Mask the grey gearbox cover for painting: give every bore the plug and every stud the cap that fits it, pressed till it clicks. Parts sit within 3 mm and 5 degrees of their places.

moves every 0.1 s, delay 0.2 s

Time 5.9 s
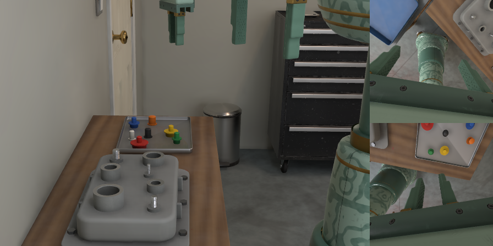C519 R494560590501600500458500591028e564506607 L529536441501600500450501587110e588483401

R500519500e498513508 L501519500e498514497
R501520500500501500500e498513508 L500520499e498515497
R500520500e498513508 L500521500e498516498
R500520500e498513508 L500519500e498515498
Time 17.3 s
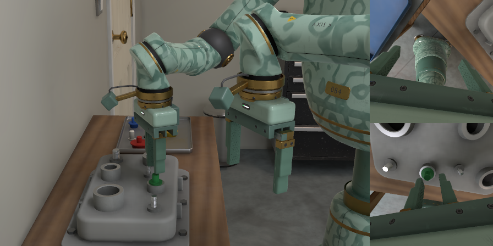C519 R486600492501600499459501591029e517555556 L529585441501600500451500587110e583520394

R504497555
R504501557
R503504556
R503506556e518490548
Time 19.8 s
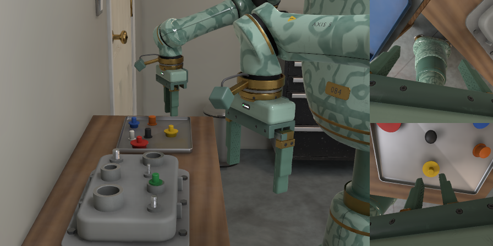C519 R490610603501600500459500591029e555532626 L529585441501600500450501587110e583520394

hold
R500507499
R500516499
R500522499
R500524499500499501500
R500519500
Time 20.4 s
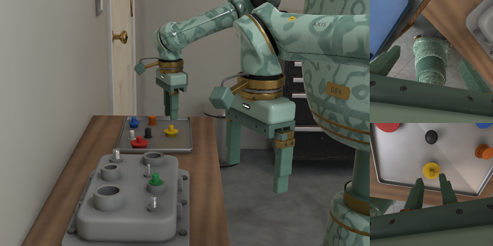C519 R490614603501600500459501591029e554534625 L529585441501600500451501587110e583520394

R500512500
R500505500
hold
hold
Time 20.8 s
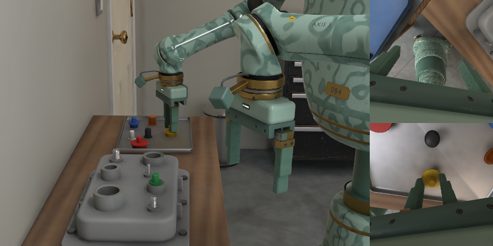C519 R490622603500600500458500591029e554539622 L529585441501600500451501587110e583520394

hold
hold
R500500500500500500471
hold
hold
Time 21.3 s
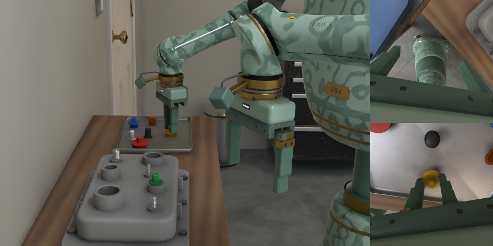C519 R490622603500600500458500591026e554539622 L529585441501600500450501587110e583520394

hold
R501496500
R501489500
R499482495
R498478487
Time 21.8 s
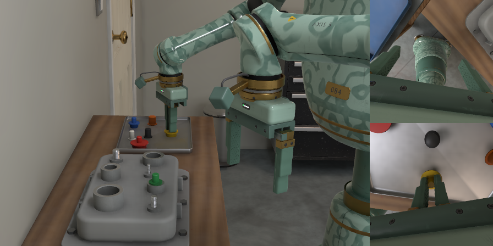C519 R490622603500600500458500591012e554538622 L529585441501600500451501587110e583520394

R497477475
R495477463e485496499
R494479455e479499495
R494483452e475501492
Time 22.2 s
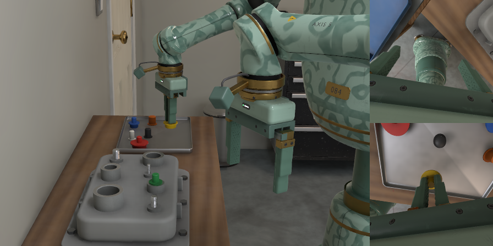C519 R490613597500600500458500591012e552534625 L529585441501600500450501587110e583520394

R494485451e473505488
R494487450e473509484
R494488450e474513479
R494489449e475517475
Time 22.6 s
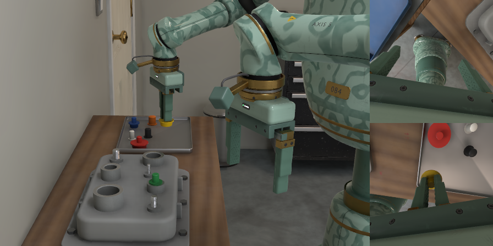C519 R487606577500600500458500591012e542535621 L529585441501600500450501587110e583520394

R495490449e476519471
R495490449500500500500e477520467
R494491449
R494493450
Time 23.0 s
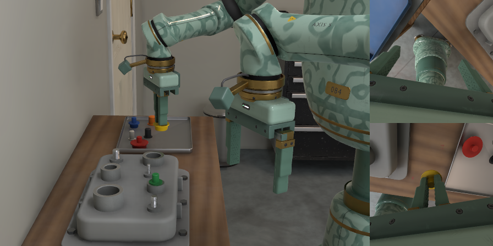C519 R485601555500600500458500591012e531542611 L529585441501600500451501587110e583520394

R494494452
R495495456
R496497465
R498498478
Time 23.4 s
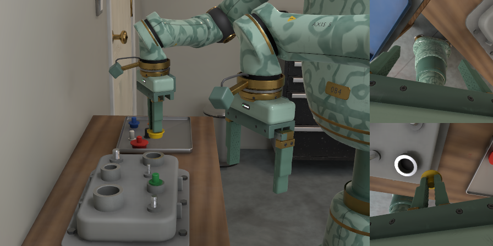C519 R483598533500600501458500591012e522548594 L529585441501600500451501587110e583520394

R499499488
R500499496
hold
hold
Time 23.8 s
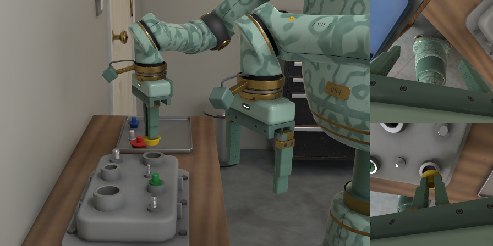C519 R482597522500600500458500591012e518551585 L529585441501600500451501587110e583520394

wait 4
R500500501
hold
hold
hold
R502506499e505505497
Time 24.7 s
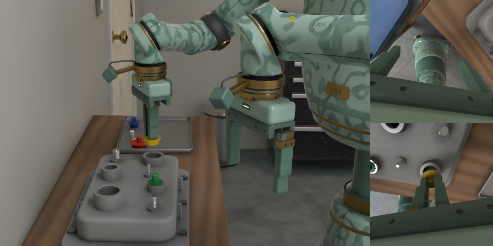C519 R482597522500600500458500591012e518551585 L529585441501600500450501587110e583520394

R504512498e508508496
R503515499e508508497
R502516500499500500500
R501514500
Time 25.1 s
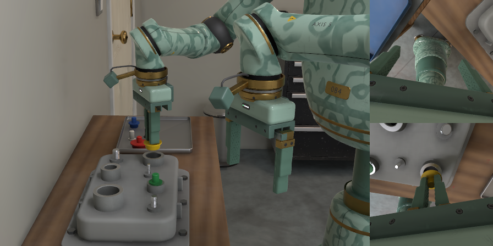C519 R483601522500600500459500591012e520552584 L529585441501600500450501587110e583520394

R500512500
R501511500
R501511500
R501512500
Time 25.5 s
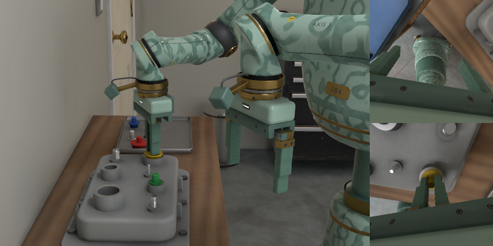C519 R483607522500600499458501591012e522555583 L529585441501600500451501587110e583520394

R501515500
hold
hold
R501507500
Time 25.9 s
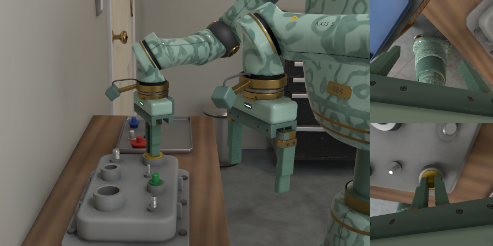C519 R483607522499600499458501591012e523555583 L530585441500600500451500587110e583520394

R501502500500500499514
R501500500
hold
hold
hold
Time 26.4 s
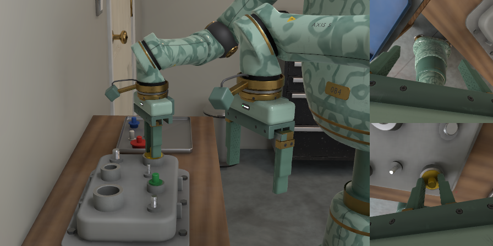C519 R483607522500600499458501591026e523555583 L529585441501600500450501587110e583520394

hold
hold
R500493500
R500485502
R500479509
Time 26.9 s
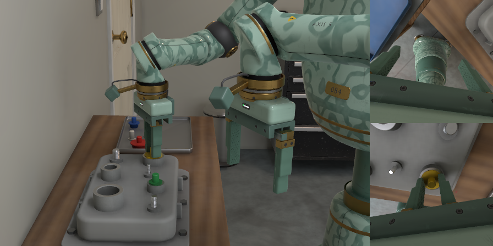C519 R483607522500600499458501591026e523555583 L529585441501600500451501587110e583520394

R499478518500500500510
R498484532e503488527
R498492545e510486535
R498499551e514484538
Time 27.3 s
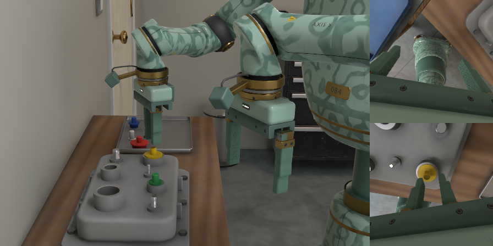C519 R483599526500600499458501591036e521551588 L529585441501600500451500587110e583520394

R497503553e516483536
R497506552e518483533
R498508552e518483530
R498508552501501500500e518484527
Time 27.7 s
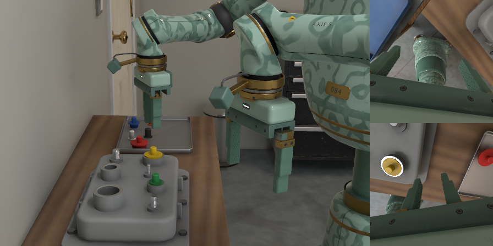C519 R481598546500600499458501591036e526545604 L529585441501600500451500587110e583520394

R498508552e518485523
R497509552e518486519
R498509551e517489516
R498509552e517492513
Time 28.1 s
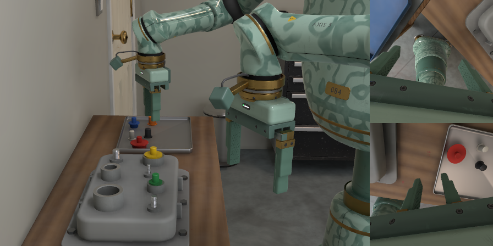C519 R479601569500600499459501591036e534537616 L529585441501600500450500587110e583520394

R498509552e515495510
R498508551e513496507
R498508551e511498505
R498507551e508499503
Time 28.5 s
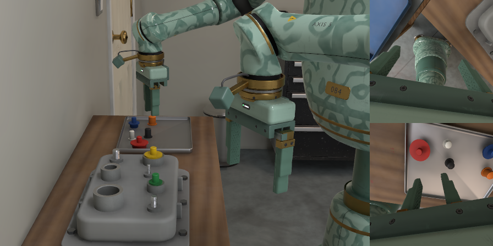C519 R478606591500600499459501591036e541534622 L529585441501600500450500587110e583520394

R498506550e505501501
R498505547
R499504540
R499503529
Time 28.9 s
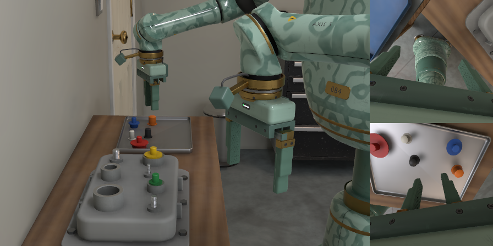C519 R476609613500600499459501591036e545533623 L529585441501600500451500587110e583520394

R499501517
R500500508
R500500502
hold
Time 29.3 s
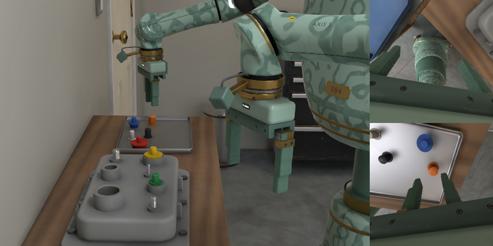C519 R475610627500600499459501591036e544533623 L529585441501600500450501587110e583520394

hold
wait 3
R500500499
hold
hold
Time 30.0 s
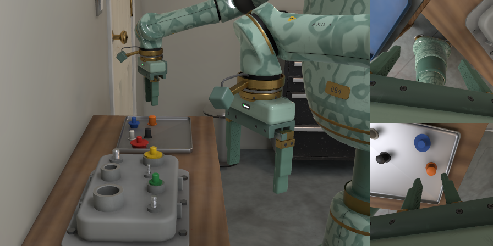C519 R475610627500600500459500591036e544533623 L529585441501600500451501587110e583520394

hold
R500508500
R500517500
R500524500
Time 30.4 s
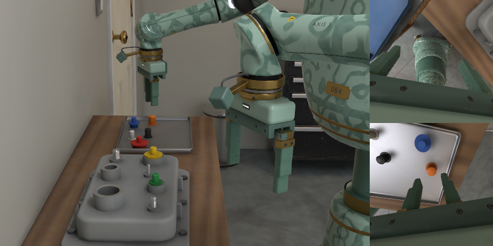C519 R475610627500600500459500591036e544533623 L529585441501600500451501587110e583520394

R500526500501499500500
R501521500
R500513500
R501506500
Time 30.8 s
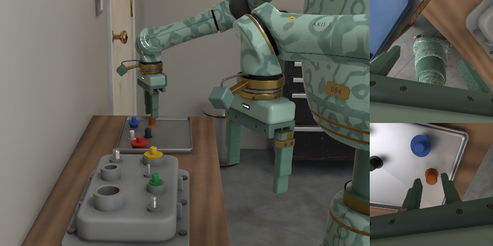C519 R475621627501600500458500591036e542538619 L529585441501600500451501587110e583520394

hold
hold
hold
hold
hold
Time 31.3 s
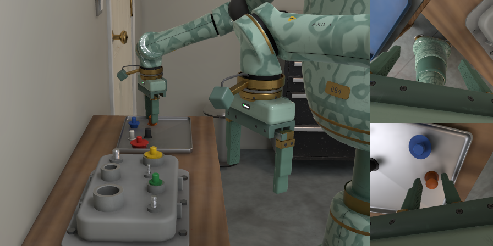C519 R475623627500600500458500591036e541540617 L529585441501600500450501587110e583520394

hold
R500499501
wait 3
R501500500500500500464
hold
hold
